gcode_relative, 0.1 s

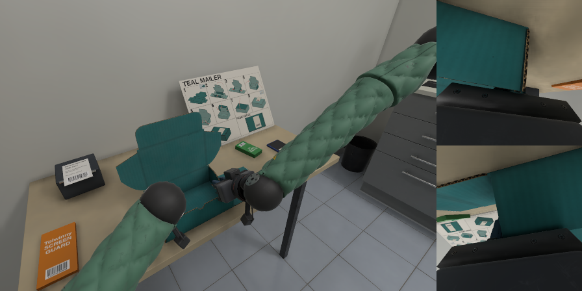R 820 56 48, 86 4 -51, -5 100 0, 16. L 819 264 27, 63 2 -78, -4 100 0, 9. Base. Camera 385 313 504, 73 -43 -54, -52 -85 -2

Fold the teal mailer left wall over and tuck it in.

T1 G91 G1 X-4.9 Y-2.2 Z14.0 A0.0 B2.3 C0.0 S18.5
T2 G91 G1 X-0.5 Y-0.5 Z2.8 A0.2 B0.2 C0.0 S0.0
